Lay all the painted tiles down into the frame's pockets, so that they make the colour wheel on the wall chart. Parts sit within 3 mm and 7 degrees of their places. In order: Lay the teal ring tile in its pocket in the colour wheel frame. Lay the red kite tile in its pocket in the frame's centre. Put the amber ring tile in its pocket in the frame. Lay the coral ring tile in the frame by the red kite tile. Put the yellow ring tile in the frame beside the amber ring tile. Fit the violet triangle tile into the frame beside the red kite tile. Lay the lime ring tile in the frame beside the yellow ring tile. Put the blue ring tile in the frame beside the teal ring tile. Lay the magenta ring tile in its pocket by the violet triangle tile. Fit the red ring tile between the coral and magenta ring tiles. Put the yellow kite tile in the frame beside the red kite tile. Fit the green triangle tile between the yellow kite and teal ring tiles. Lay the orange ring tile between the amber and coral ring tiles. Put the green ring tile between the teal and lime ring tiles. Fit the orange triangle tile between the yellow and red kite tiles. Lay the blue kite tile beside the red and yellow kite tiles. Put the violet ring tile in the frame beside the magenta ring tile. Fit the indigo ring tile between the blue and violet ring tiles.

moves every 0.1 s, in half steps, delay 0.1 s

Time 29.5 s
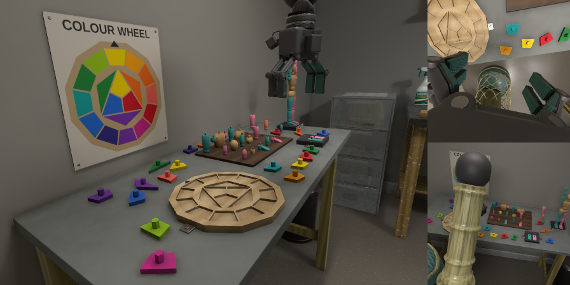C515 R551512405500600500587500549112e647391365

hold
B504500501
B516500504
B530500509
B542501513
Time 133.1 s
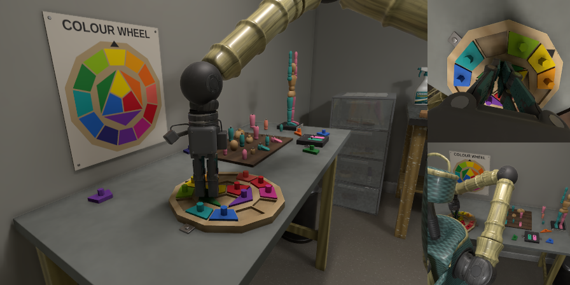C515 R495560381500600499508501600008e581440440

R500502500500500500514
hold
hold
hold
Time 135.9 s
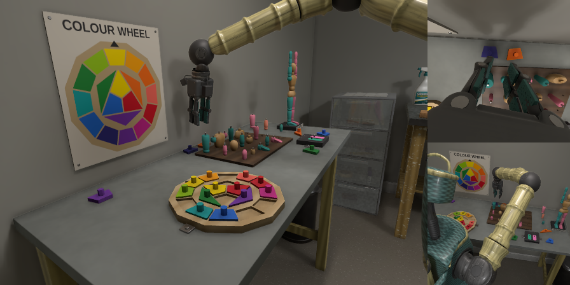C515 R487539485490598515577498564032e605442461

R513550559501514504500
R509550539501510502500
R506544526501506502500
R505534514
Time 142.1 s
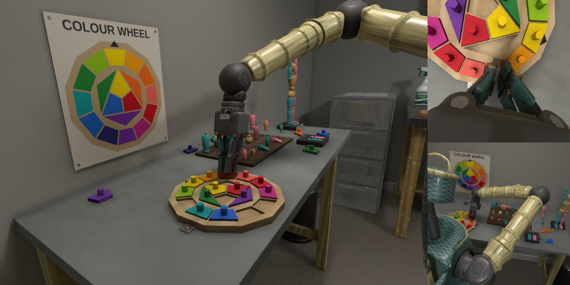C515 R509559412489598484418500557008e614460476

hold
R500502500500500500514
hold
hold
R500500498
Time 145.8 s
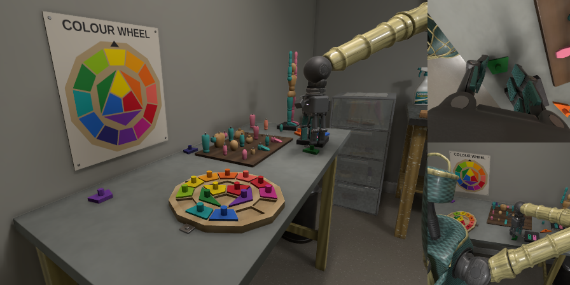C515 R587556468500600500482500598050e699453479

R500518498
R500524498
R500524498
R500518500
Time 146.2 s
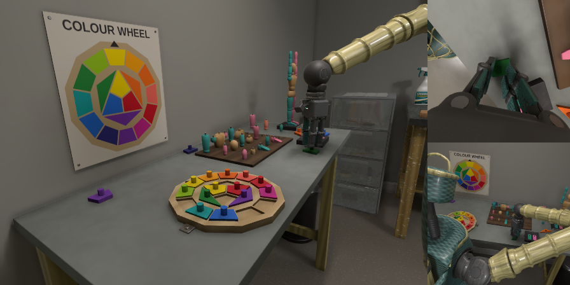C515 R587560468500600500483500599025e697454480

R500510500
hold
hold
R498500500500500500475
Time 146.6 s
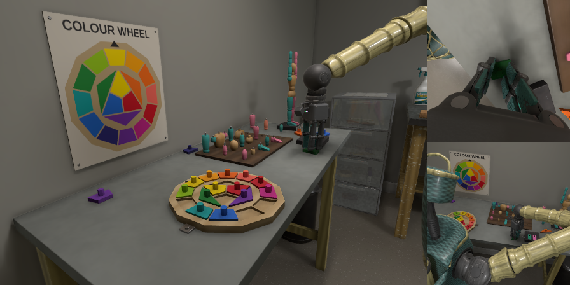C515 R587562468500600500483500599025e696455480

Re501506502
hold
hold
R500496500
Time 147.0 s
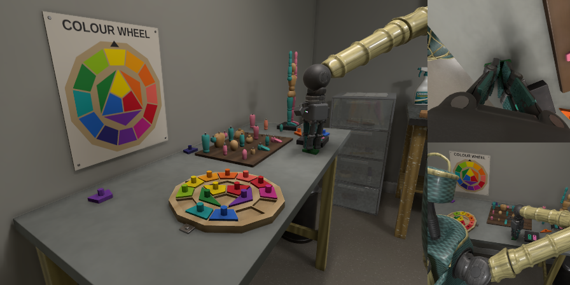C515 R587562468500600500483500599008e697455481

R500484500
R499468498
R488458489500502500500
R474454479e481476493
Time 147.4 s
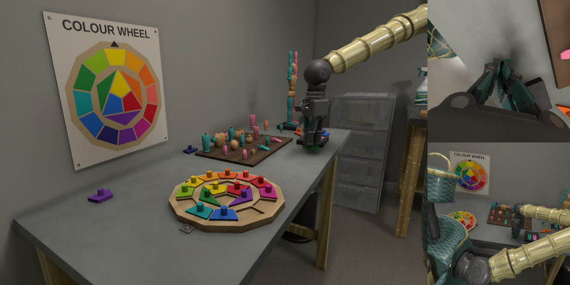C515 R587558467500600500484500599008e698454480

R455458465500502498500e457472498
R442466451500504500500e434466499
R434482439500506500500e418466499
R430494432500506500500e408472499
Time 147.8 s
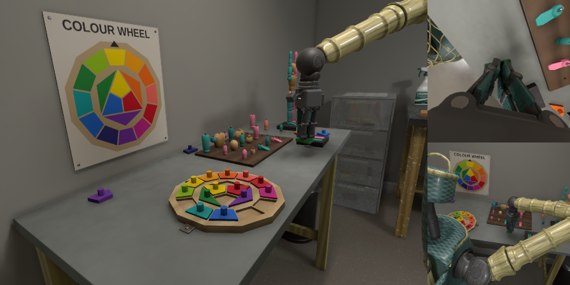C515 R576549459500600500486500599008e688447479

R426500431e402476497
R424500432500504502500e401478495
R422500430500506502500e398482490
R422500430498506501500e398484486
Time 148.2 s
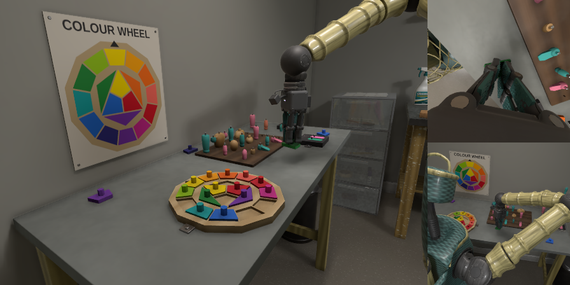C515 R560549443501600501490500600008e666441478

R424500432498506501500e400486480
R424500432500506502500e402488479
R423500434e403492475
R423500434500504500500e404494471
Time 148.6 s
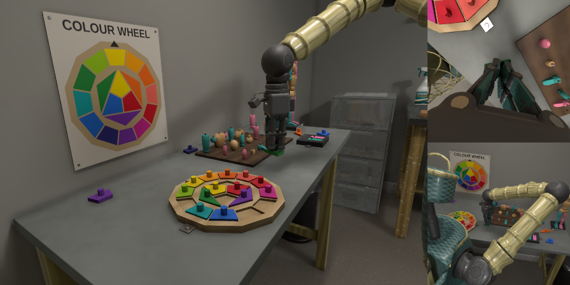C515 R543549428500600500494500600008e643437473

R424500432500506500500e407496467
R424500432500506502500e410496464
R424500432500506502500e412498463
R426500433500506502500e415502459
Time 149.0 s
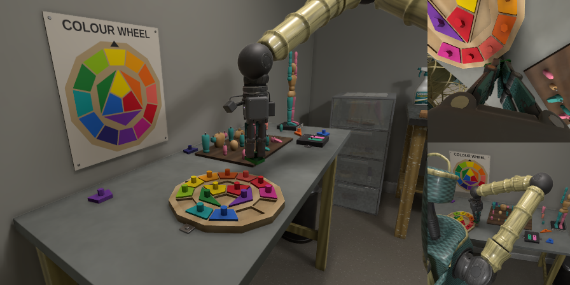C515 R526549413501600500498500600008e622436466

R425500435500504502500e418504456
R424500432500504502500e420506454
R424500432500506502500e421508452
R424500432500506502500e423510451
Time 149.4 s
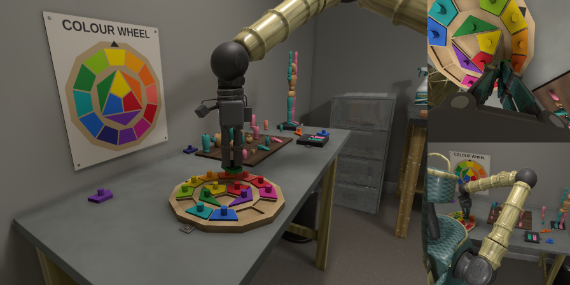C515 R507549396501600500503500600008e598437453

R425498435500506502500e426512447
R427500435500504500500e431514446
R434500441500504500500e440514451
R444502452500504502500e450514459
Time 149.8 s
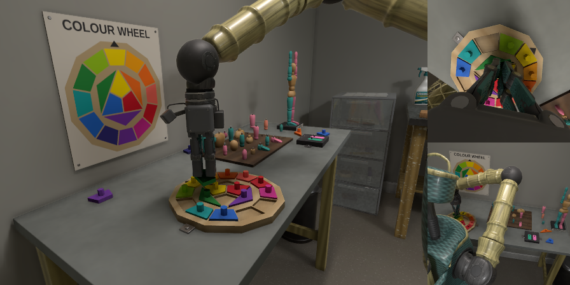C515 R492549383501600500506500600008e586439444

R461506466
R475512477500502502500
R486520488
R493524496
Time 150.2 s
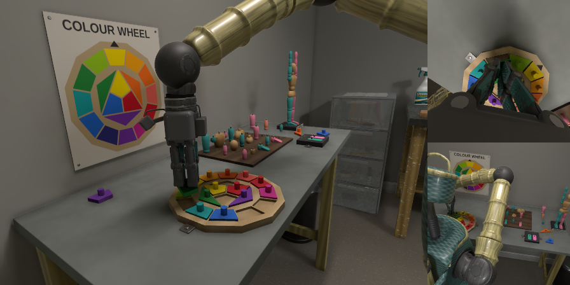C515 R484551376500600500509500600008e576442436

R498520500
R500512500
hold
hold
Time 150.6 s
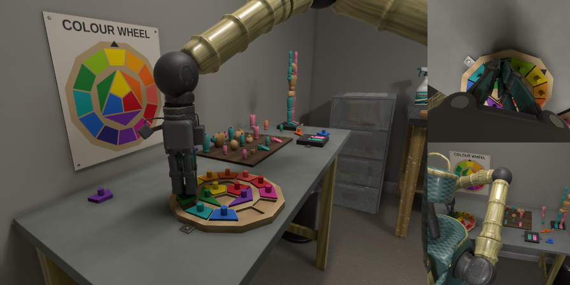C515 R484555376500600500508500600008e574444435

R502500500
hold
R500502500
R500506500
R502512500e497512505
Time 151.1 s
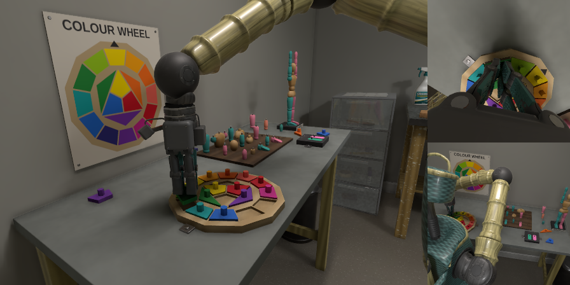C515 R484555376500600500508500600008e574444435

R502516500
R500516500
R499512498
R500510498
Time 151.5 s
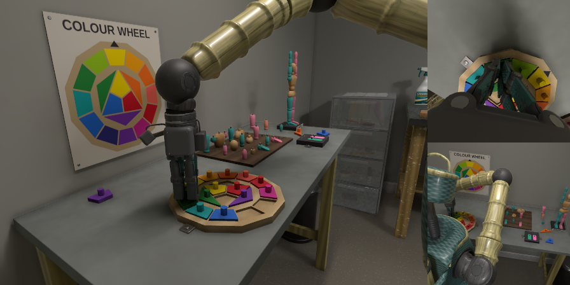C515 R484559376500600500508500600008e574446436

R500506500
hold
hold
R500502500500500500514
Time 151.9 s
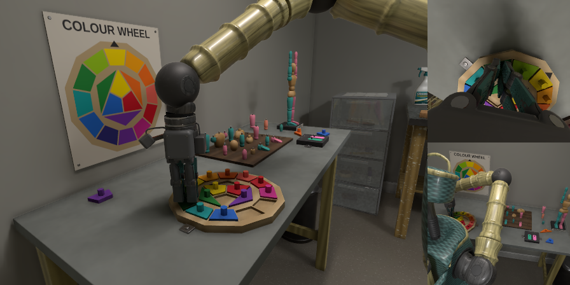C515 R484560376500600500508500600008e573447435

hold
hold
hold
R500490500
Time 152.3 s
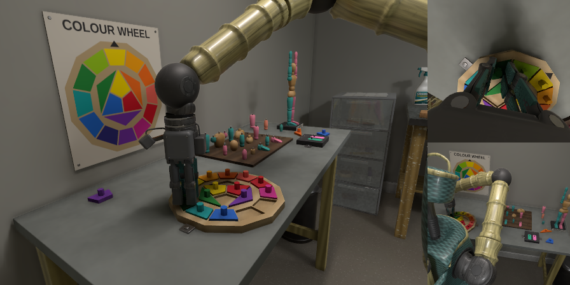C515 R484560376500600500508500600022e573447435

R501476502
R506464508
R514456520e528482519
R528464538500498500528e541484535
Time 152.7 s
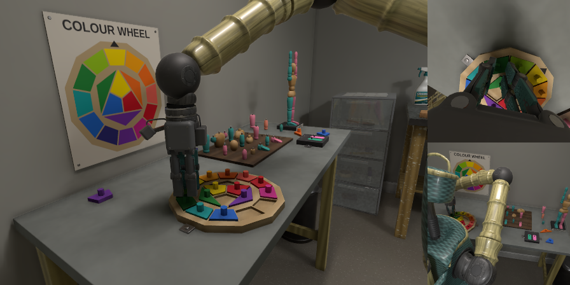C515 R485554377500600500508500600022e575444436

R543480560500496500500e551486545
R552490574500496500500e561488554
R559492582500496498500e568490559
R562492585500494498500e574492559
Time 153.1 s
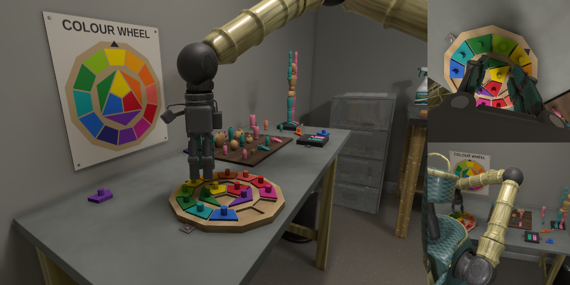C515 R495550391500600500506500600050e586441446

R562494587500494500500e577494557
R562494587500496500500e580496554
R562492587500496498500e581498550
R562494587500494498500e581500546
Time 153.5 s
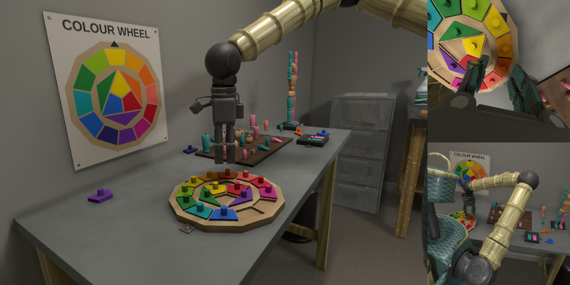C515 R509549410499600500502500600050e604439459

R561494589e584502545
R562492587500496498500e585504541
R562492587500494498500e586504537
R560492584500494498500e584508535
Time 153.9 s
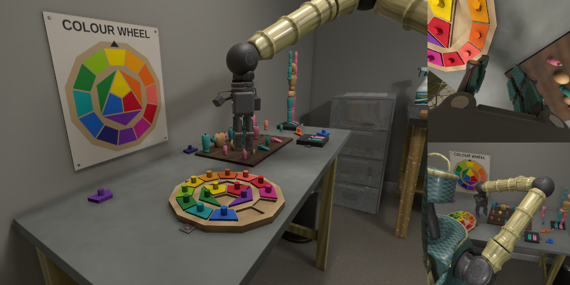C515 R523547430500600500498500600050e623440469

R560492584500496500500e585510531
R562494587500496500500e584510526
R562492587502494499500e583512524
R560492584502494499500e582512520
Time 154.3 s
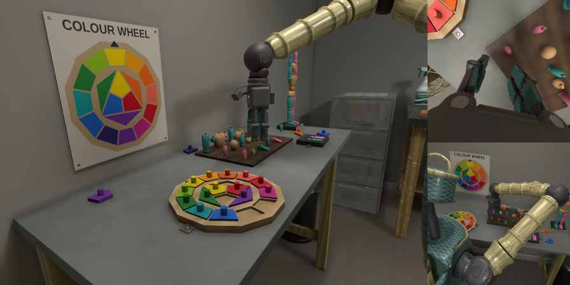C515 R536545449500600499494501600050e643442476

R560494584500496498500e580514517
R562492587500496500500e579518515
R562494587500496500500e577518512
R562496587500496498500e574518509
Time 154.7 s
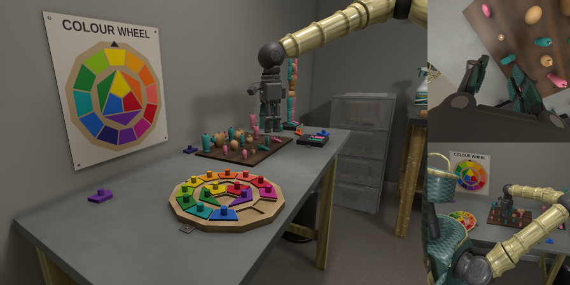C515 R550544469500600499490501600050e661446480

R560498586502494499500e568520506
R560502586e567524506
R562506585500496500500e563526505
R562510587500494500500e559526504
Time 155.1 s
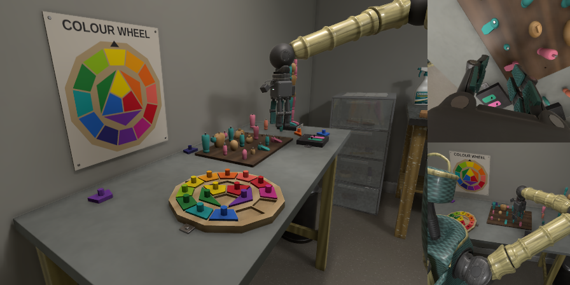C515 R564544488500600500487500599050e678451482

R560512586e553526502
R560514586502496499500e549526501
R560514584502494499500e545526501
R560512584e541528502
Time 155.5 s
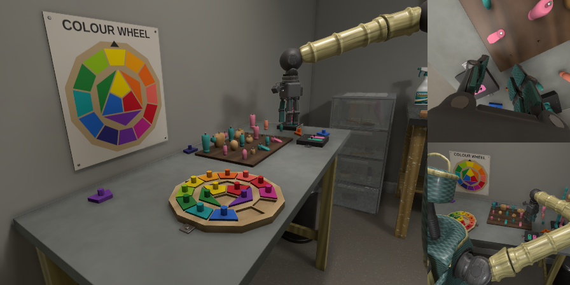C515 R578547508500600500483500598050e690457483

R560512586500496500500
R557512581500494500500
R551510570
R540510557502498499500e518518500
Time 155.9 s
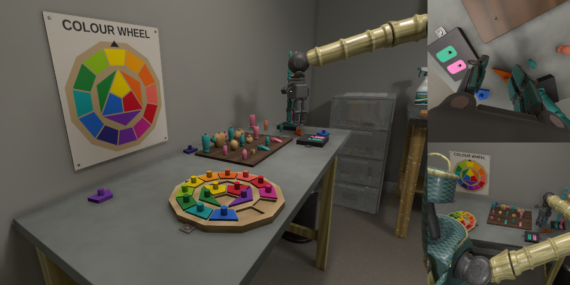C515 R591550526500600499479501598050e699463483

R531512544502496499500e512518503
R520518529e508512502
R509520513e501508502
R501518502e500506502
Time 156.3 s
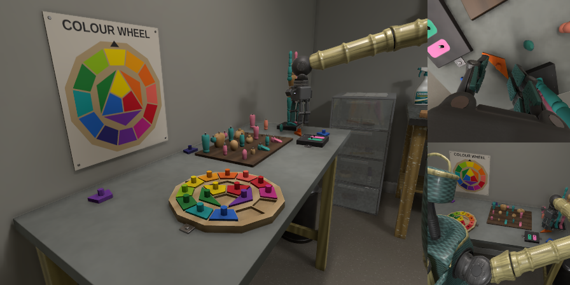C515 R597553535500600499477501597050e702466483

R498514500e500506502
R499508498
hold
hold
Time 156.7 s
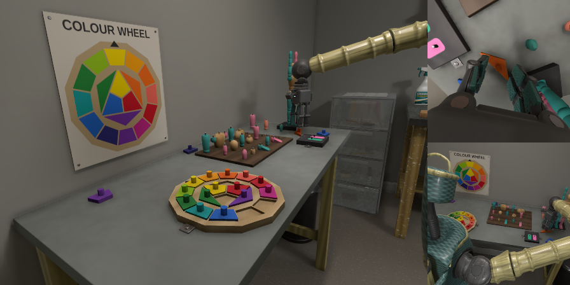C515 R597556535500600500477500597050e702467484

R498498500
hold
hold
R500508498500500500475
R500518498
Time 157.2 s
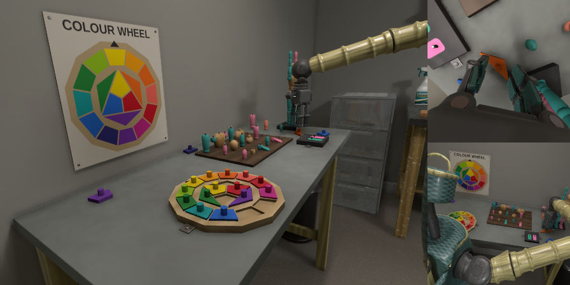C515 R597556535500600500477500597050e702467484

R500524500
R500524500
R500516498
R500508498
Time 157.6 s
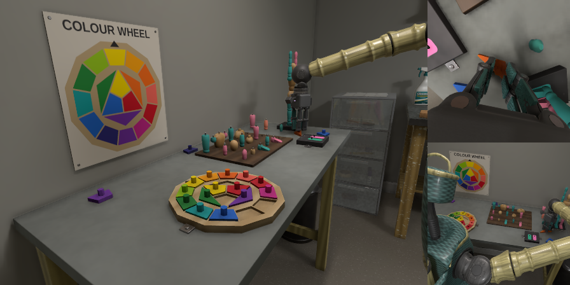C515 R597562535500600500477500597025e701469484

hold
R498502500
R498500500500500500475
hold
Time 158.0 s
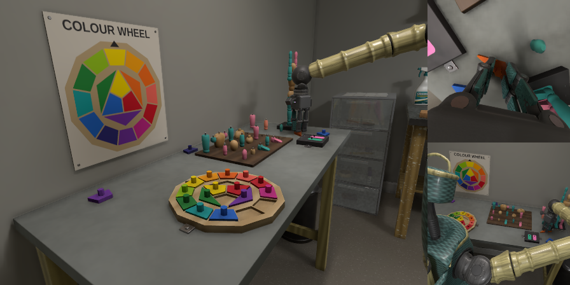C515 R597562535500600500477500597025e701469484

hold
hold
R500496498
R500484498
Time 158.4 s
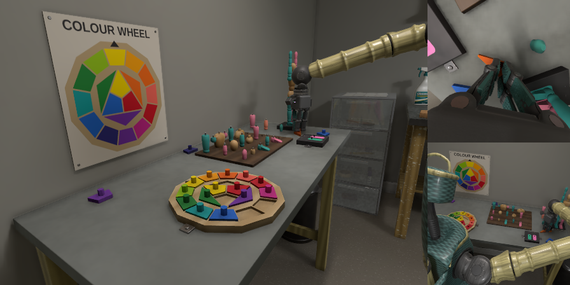C515 R597562535500600500477500597008e701469484

R497468497
R489456485500504500500e503486495
R480452471500508500500e501482494
R470458452500514500500e493476494
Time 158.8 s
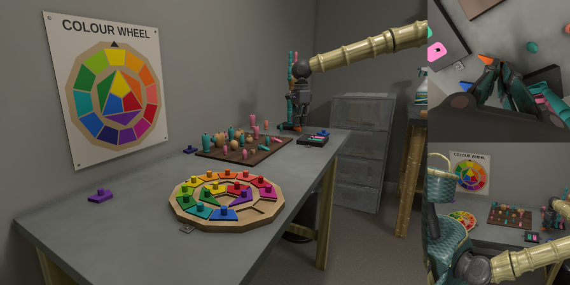C515 R596555533500600500479500598008e702467483

R458468436500518500500e482472496
R448480424500522500500e474474498
R446494415498524500500e467476500
R445500413498524500500e463474499
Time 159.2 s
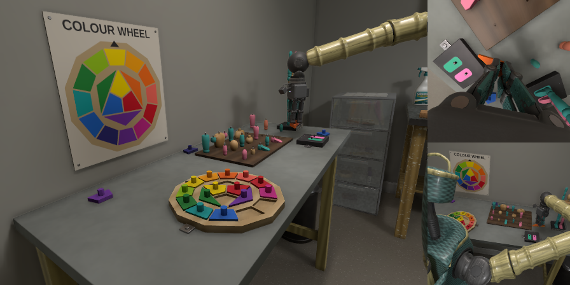C515 R585549516500600500497500600008e696460482

R442498414500524500500e457474500
R442498414500524500500e453474499
R441500412500524500500e449474500
R443500412498524501500e447474498
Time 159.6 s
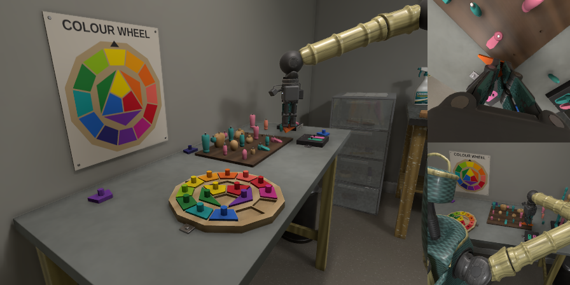C515 R574549499501600501513499599008e689455482

R442500414498524501500e441474496
R442500414500526500500e437474495
R443500412500524500500e434472492
R442498414498524501500e432474490
